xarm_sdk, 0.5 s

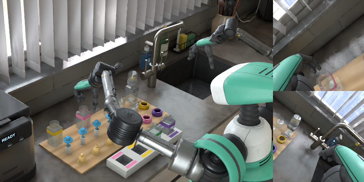R 463 -347 254, 0 0 -100, 100 0 0, 96, tips 15 -12 123, 21 106 124, 4 106 125, -13 107 122, -28 104 102. L 687 127 143, -1 1 -100, -100 -1 1, 63, tips 15 -8 124, 23 -86 125, 6 -86 125, -10 -40 66, -22 -39 60. Base. Camera -423 1208 1131, 53 -67 -51, -76 -65 7
right.set_servo_cartesian([463.4, -347.3, 254.0, 179.8, 0.2, 90.0])
right.set_gripper_position(850)
right.move_thumb(15.0, -12.0, 123.1)
right.move_index(21.1, 105.6, 124.2)
right.move_middle(4.0, 106.3, 125.3)
right.move_ring(-12.5, 106.7, 121.6)
right.move_little(-28.1, 104.4, 102.2)
left.set_servo_cartesian([687.2, 127.3, 142.6, 179.5, 0.4, -89.6])
left.set_gripper_position(562)
left.move_thumb(15.0, -7.5, 124.5)
left.move_index(23.5, -85.8, 125.3)
left.move_middle(5.9, -86.2, 125.4)
left.move_ring(-10.2, -39.9, 65.9)
left.move_little(-21.7, -38.6, 59.6)
base.move(0.0, 0.0, 0.0)

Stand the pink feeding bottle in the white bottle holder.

right.set_servo_cartesian([463.1, -347.4, 254.1, 179.8, 0.1, 90.1])
left.set_servo_cartesian([702.7, 133.2, 140.4, 180.1, 0.5, -89.6])
left.set_gripper_position(561)
left.move_thumb(15.2, -8.0, 124.4)
left.move_index(23.5, -85.2, 125.3)
left.move_middle(5.8, -85.6, 125.5)
left.move_ring(-10.3, -40.1, 65.4)
left.move_little(-21.4, -38.6, 59.7)
base.move(-0.2, 0.0, 0.0)
